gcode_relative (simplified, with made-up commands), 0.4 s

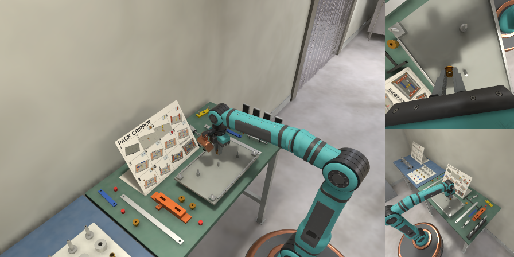R 572 -42 118, 0 -1 -100, -96 26 0, 16. Base. Camera -21 850 1130, 50 -59 -63, -77 -63 -2

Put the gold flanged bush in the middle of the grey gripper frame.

G91 G1 X-17.8 Y23.4 Z-8.0 A0.0 B0.0 C0.0 S7.0
